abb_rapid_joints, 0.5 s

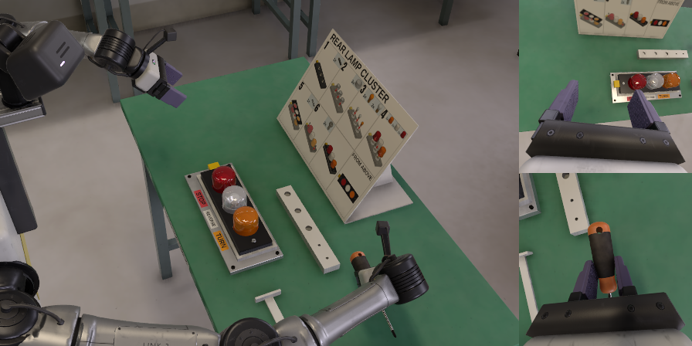R joints 72 24 -60 38 -82 80 -76, 721 -233 887, 8 60 -80, 99 -13 0, 29. L joints 82 77 -72 128 -115 64 44, 500 329 1062, 70 -17 -69, -23 -97 1, 79. Torso joints 274. Base. Camera 171 -854 1979, 30 65 -70, 91 -41 1
T_ROB_R: MoveAbsJ [72.1,24.1,-60.4,38.0,-81.5,79.9,-76.4], vmax, fine, tool0;
T_ROB_R: g_MoveTo 29.4;
T_ROB_L: MoveAbsJ [82.0,76.5,-71.7,128.5,-115.0,63.8,43.8], vmax, fine, tool0;
T_ROB_L: g_MoveTo 79.3;
Set_torso [274.1];
Set_base [0.0,0.0,0.0];

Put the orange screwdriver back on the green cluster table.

T_ROB_R: MoveAbsJ [72.6,18.9,-61.2,25.2,-82.3,79.0,-84.1], vmax, fine, tool0;
T_ROB_R: g_MoveTo 12.4;
T_ROB_L: MoveAbsJ [82.1,76.4,-71.7,128.4,-114.8,64.0,43.7], vmax, fine, tool0;
Set_base [0.0,0.2,0.0];
